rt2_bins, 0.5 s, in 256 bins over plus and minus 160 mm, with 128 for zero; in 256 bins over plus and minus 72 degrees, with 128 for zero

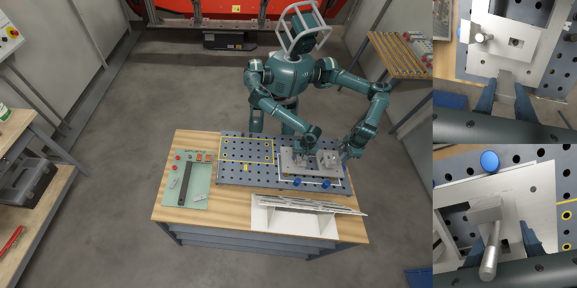R 540 -5 956, 0 0 -100, -11 -99 0, 45. L 565 200 1000, 0 1 -100, -99 11 0, 28. Base. Camera 1113 -424 1915, -57 -2 -82, 0 100 -3

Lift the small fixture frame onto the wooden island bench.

0 128 127 129 128 128 128 174 127 128 129 128 128 128 255 128 128 128
